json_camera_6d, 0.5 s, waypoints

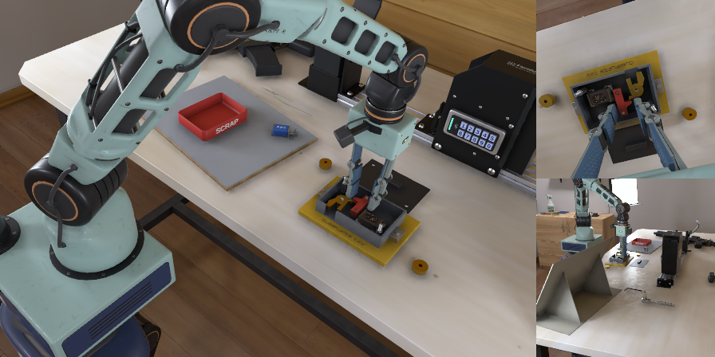R 178 26 930, -4 73 68, -75 -47 45, 35. Base. Camera 697, 4 -73 -68
{"arm": {"position": [0.178, 0.026, 0.930], "rotation": [-0.655, 0.497, -0.569, -0.754, -0.473, 0.455], "gripper": 0.035}, "base": [0.000, 0.000, 0.000]}

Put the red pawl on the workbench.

{"arm": {"position": [0.178, 0.028, 0.932], "rotation": [-0.654, 0.498, -0.569, -0.755, -0.472, 0.455], "gripper": 0.035}, "base": [0.000, 0.000, 0.000]}
